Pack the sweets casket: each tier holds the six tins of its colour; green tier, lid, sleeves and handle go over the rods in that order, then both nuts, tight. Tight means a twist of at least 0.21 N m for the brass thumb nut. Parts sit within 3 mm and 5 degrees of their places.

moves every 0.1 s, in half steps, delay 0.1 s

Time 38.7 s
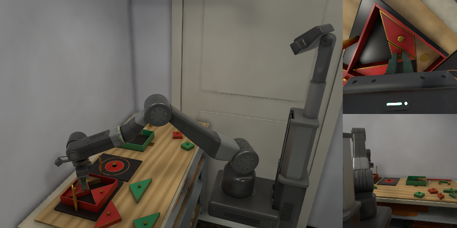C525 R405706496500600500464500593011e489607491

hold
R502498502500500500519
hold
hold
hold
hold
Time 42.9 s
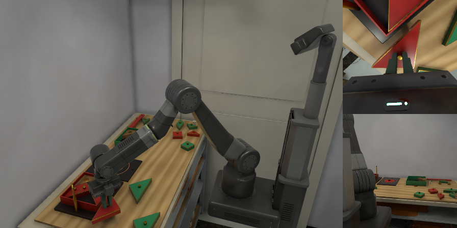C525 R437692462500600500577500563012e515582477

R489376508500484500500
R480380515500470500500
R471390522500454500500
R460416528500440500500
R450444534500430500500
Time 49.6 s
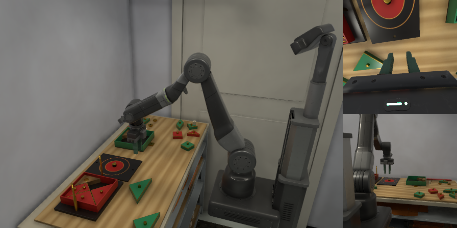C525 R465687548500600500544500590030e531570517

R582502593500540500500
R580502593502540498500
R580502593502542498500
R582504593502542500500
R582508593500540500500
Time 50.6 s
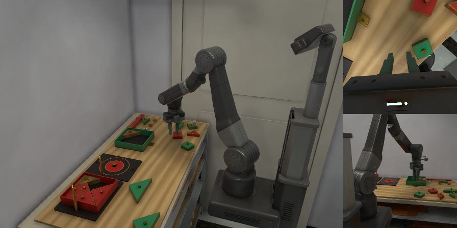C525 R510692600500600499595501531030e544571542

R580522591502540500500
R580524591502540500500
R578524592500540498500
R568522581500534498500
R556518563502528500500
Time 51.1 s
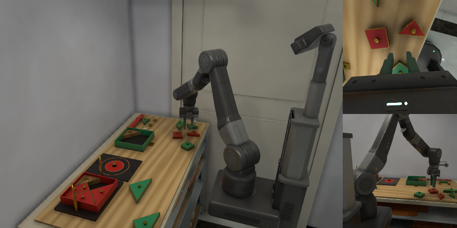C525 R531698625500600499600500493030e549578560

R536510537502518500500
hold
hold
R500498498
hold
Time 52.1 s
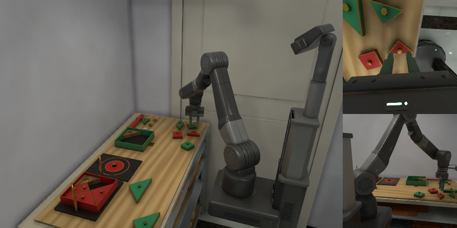C525 R537700632500600500598500482030e551580563

hold
R502518498
R502536498
R500542498
R500534498
R502520498
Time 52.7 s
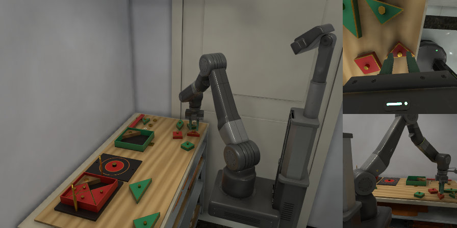C525 R537708632500600499598500482030e549584567

R502504498
hold
R499498496502500500470
hold
hold
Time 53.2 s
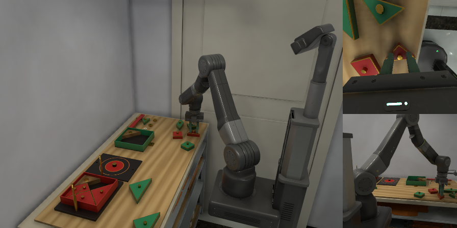C525 R537709631500600500598500482030e548584568

R502498500
hold
hold
hold
hold
R495464493500496500500
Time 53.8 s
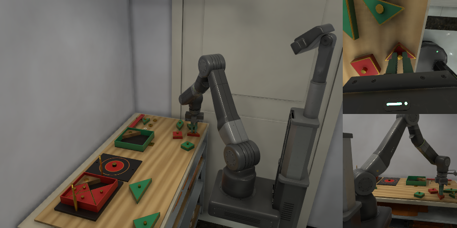C525 R537709632500600500598500482011e549584568

R488430484500492500500
R480404473500484500500
R472396464500476500500
R468396458500474500500
R463404455498470500500
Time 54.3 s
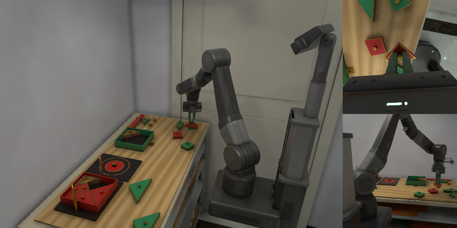C525 R531685624500600501600500499011e552573551

R451418444498462500500
R440432432500454500500
R432446421500446500500
R427458414498442500500
R424468410498440500500
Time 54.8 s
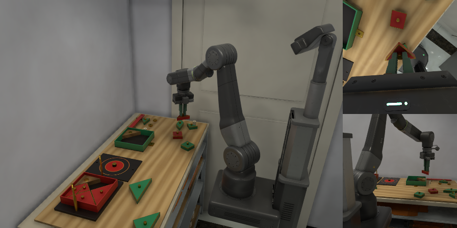C525 R514667605500600500590500544011e553565533

R422476410500438500500
R420482409500438500500
R420488409498438500500
R420490409498438502500
R420494409500438502500
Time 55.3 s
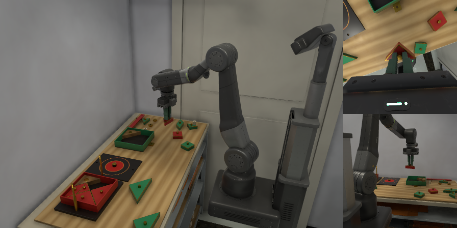C525 R492663581500600500550500587011e551563522

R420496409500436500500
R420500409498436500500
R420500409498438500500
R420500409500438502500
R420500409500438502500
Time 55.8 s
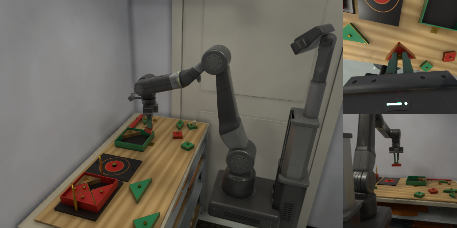C525 R470662556500600501492499600011e544564515

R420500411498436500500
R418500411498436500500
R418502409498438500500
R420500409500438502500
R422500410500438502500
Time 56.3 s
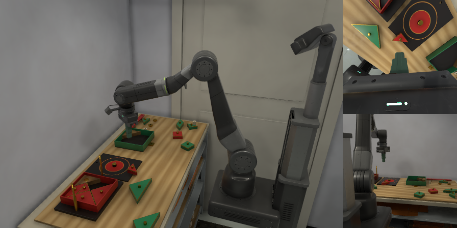C525 R448662531500600501437500577000e531569507

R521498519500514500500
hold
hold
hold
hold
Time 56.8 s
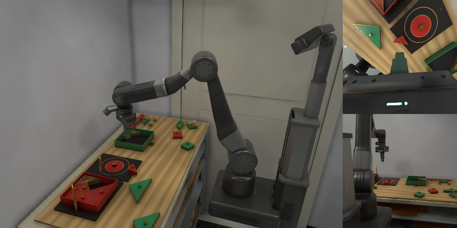C525 R450662533500600501441500581000e532569508

R507500509500514500530
R512506516498528500500
R512530514498526500500
R509556509500520500500
R507582505500514500500
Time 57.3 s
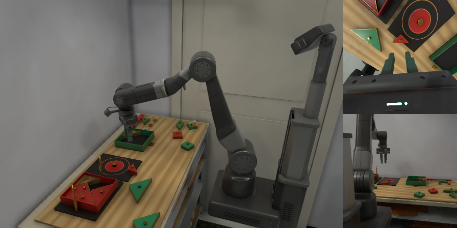C525 R452669536501600500457501590030e530569510

R505598505500510502500
R505604505500508502500
R505600503500506500500
R504584501500504500500
R504562501500504502500
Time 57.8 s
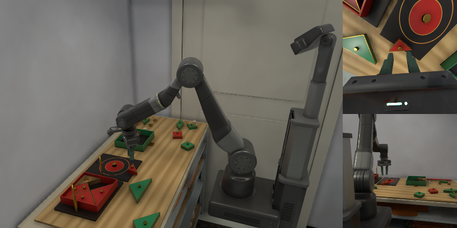C525 R452696537501600500463501593030e518577512

R504530501
R504508501
hold
hold
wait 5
R500516502
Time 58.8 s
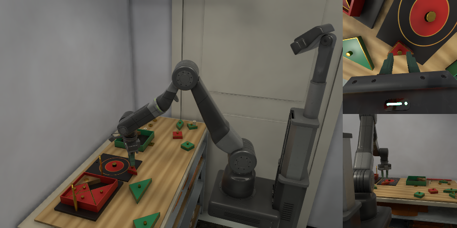C525 R453700537500600500464500593030e516578512

R500534502
R500540502
R502534500
R502520500
hold
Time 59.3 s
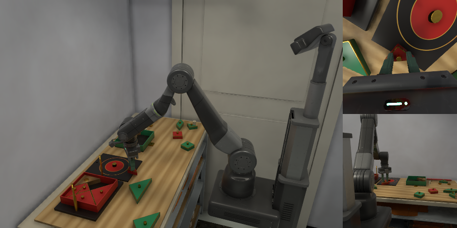C525 R453708537500600500464500593030e511582513

R502506500500500500470
hold
hold
hold
hold
hold
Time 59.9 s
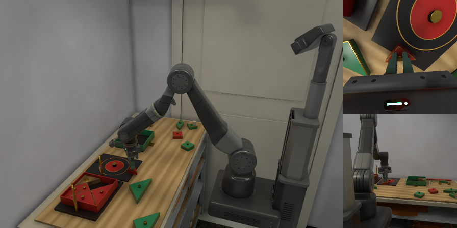C525 R452708538500600500464500593012e511582513

hold
hold
R499472494500498500500
R494432489500492500500
R488396484500486500500
R483382478500482500500
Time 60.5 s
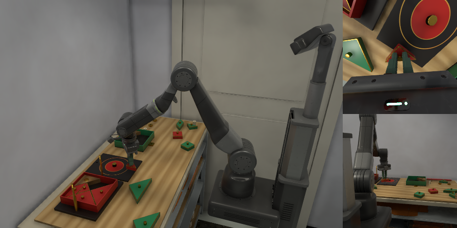C525 R451695535500600500459500591011e518577511

R478378473500478500500
R475382469500474500500
R468392462500468498500
R459408451500458498500
R446444437498448500500
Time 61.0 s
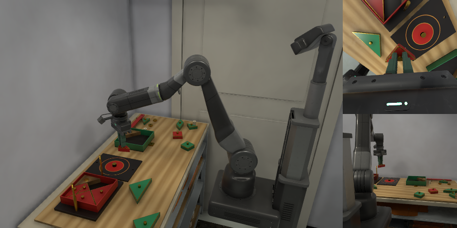C525 R442665526501600500434500576011e526572506

R439480426498440500500
R438502424500438500500
R444514431500442500500
R465540457498462502500
R488570484498486502500
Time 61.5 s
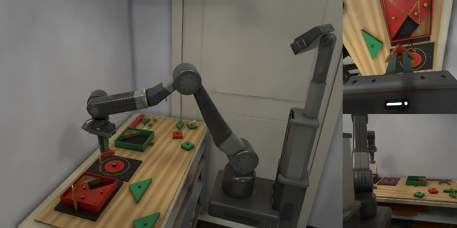C525 R427667508501600500406501534011e514579499

R500598498
R502612502
R504602501500500500500
R504578501
R504542501
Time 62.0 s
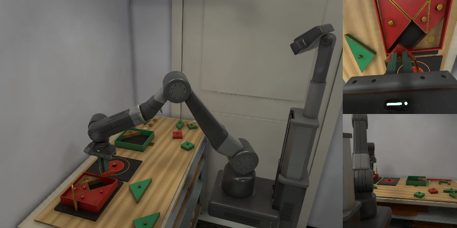C525 R427693507501600500406501533011e505586498

hold
hold
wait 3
R500500500
R498504500500498500500
R498506500
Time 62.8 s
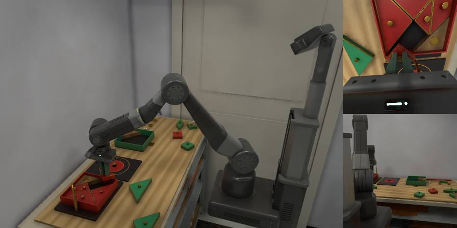C525 R427695507501600500406501533011e504587498

R500508502
R500508502
R502508502
R502508500
R502510500
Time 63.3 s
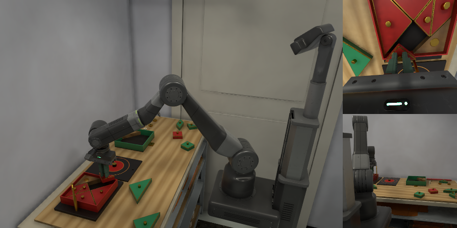C525 R426698508501600500405501532011e503589498

R502512502
R502510502
R504508501
R506508501
R507510503
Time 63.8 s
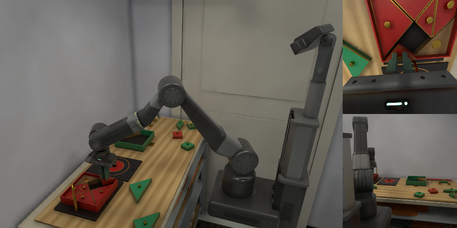C525 R426701507501600500405501532011e502590498

R505510503
R505510503
R505508503
R505508503
R503506504
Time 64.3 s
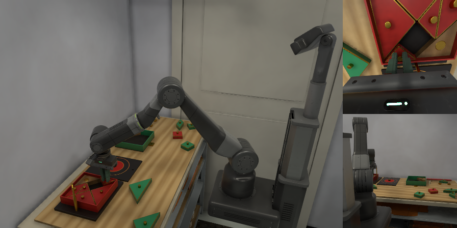C525 R427704507501600499405501532011e501591497

hold
hold
hold
R500482498504500501500
R497468492506500501500
R494462485506500499500
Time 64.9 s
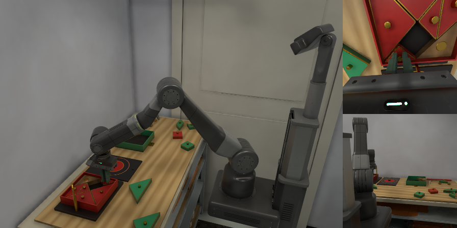C525 R426703507500600501405500532011e502590496

R494466485506500499500
R496480488504500499500
hold
hold
hold
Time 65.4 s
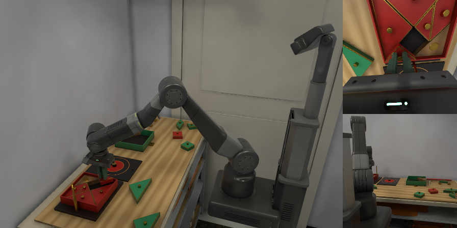C525 R425697504501600505405500532011e503589495

hold
R502500502
R502504500
R502508500
R502510500
R502510502
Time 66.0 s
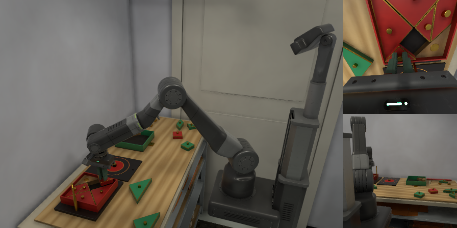C525 R425699504501600505405500532011e502590494

R502508502
R504508501
R506510501
R502498502
hold
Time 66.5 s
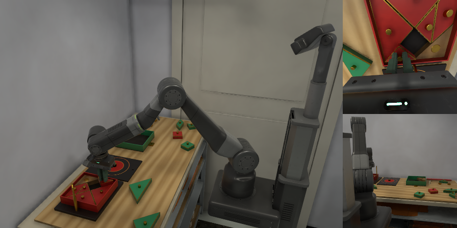C525 R425700504501600504405499532011e501590494

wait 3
R502498500
hold
R504504499
R504508501
R506512501
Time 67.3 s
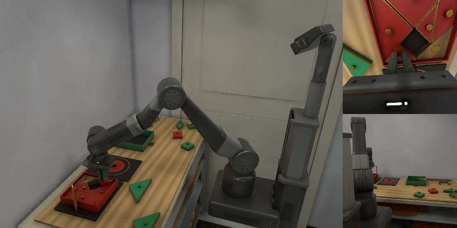C525 R425701504500600504405499532011e501590494

R506518501
R502498500500500500500
R502498500502500498500
hold
hold
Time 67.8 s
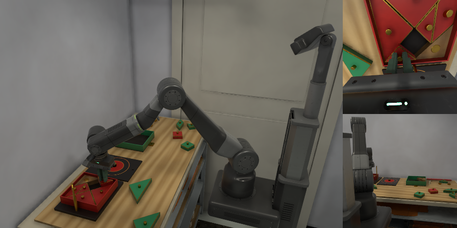C525 R425701504501600505405499532011e501591494

hold
hold
R504488499
R504476499
R504480499
hold
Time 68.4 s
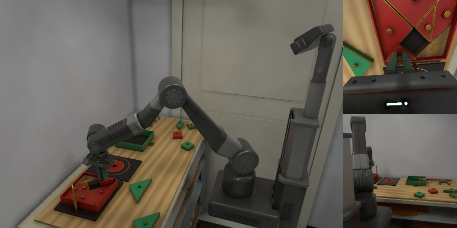C525 R425697504501600505405499532011e503589494

hold
hold
hold
R502498502
R503498504
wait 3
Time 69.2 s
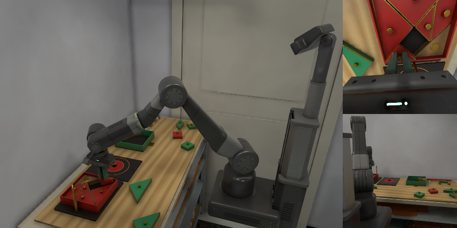C525 R425698504501600505405499532011e503589494

R502500500
R502502500
R502506500
R502508500
R502510500
R502510502
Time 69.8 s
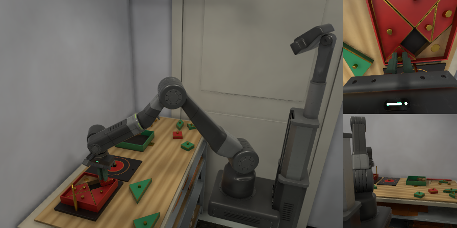C525 R425700504501600505405499532011e502590494

R505508503
R505508503
R502498502
hold
hold
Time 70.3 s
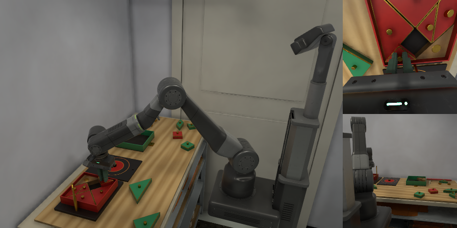C525 R425701504501600505405499532011e502590494

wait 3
R502500500
R504504501
R504510501
R504514501
R506520501
R502498500500500500500
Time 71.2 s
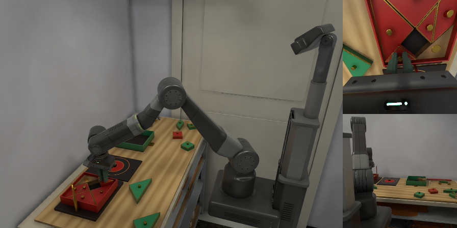C525 R425701504500600504405499532011e502590494

R502498500502500498500
hold
hold
hold
hold
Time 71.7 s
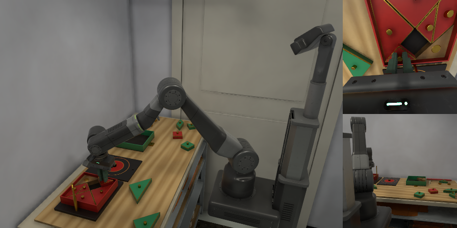C525 R425701504501600505405499532011e502590494

R502486502
R503476504
R503480504
hold
hold
hold
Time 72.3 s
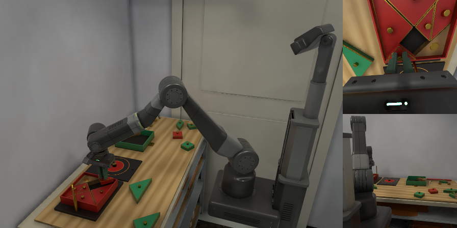C525 R425697504501600505405499532011e503589495

R500502500
R500506500
R502508502
R502508502
R502508502
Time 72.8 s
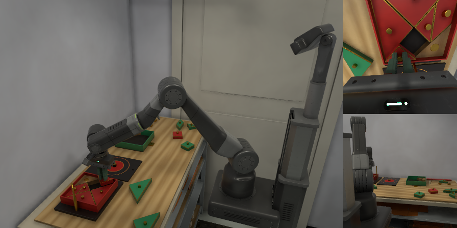C525 R425699504501600505405499532011e502590494

R504510501
R504510501
R502498502
hold
hold
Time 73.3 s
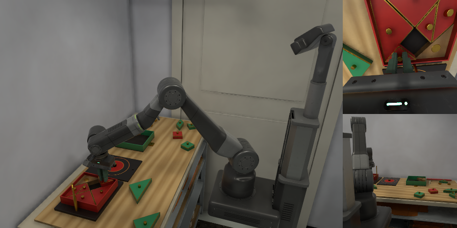C525 R425701504501600505405499532011e502590494

R502498500
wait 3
R502502500
R504506499
R504512499
R506516501
R500498500500500500500
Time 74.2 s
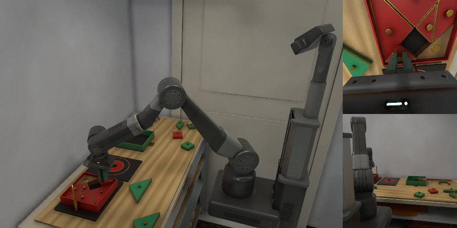C525 R425701504500600504405499532011e502590495

R502498500502500498500
hold
hold
hold
hold
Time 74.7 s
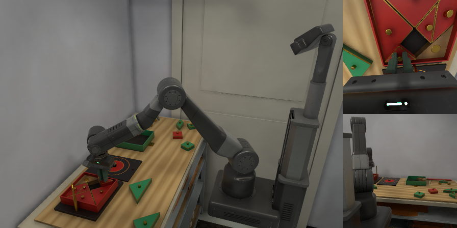C525 R425701504501600505405499532011e502590494

R502488500
R500476500500502500500
R500480500
hold
R502498502
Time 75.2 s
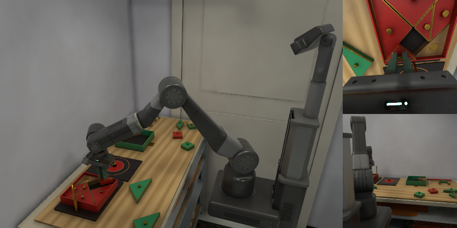C525 R425697504501600505406499533011e503589494

R502498502
hold
R502502502
R502506502500498500500
R502508502
R502508500
R502508500
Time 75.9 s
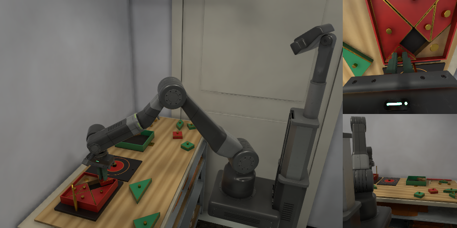C525 R425699504501600505405499532011e502590494

R504508501
R507508503
R507510503
R502498502500500500500
hold
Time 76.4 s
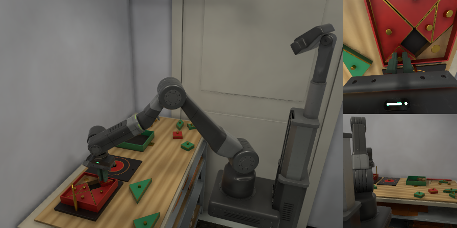C525 R425701504500600504405499532011e502590494

hold
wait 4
R502502502
R504506501
R506512501
R506516501502500498500
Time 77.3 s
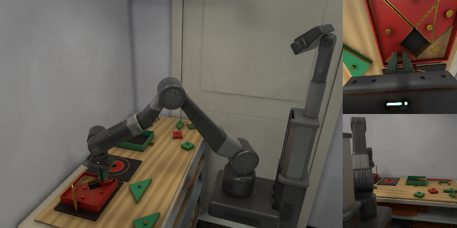C525 R425701504500600504405498532011e502590495

R506520501
R502498500502500498500
hold
R500500500500500500500
hold
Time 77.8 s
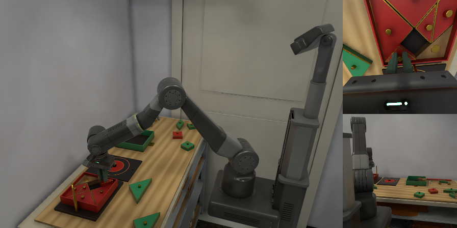C525 R425701504501600505405499532011e501590494

hold
hold
R504486499502500500500
R506476499
R504480499
hold
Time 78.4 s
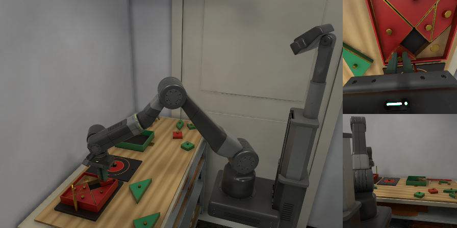C525 R425698504501600505405499532011e503589494

hold
hold
hold
R502502502
R502504502
R504508499
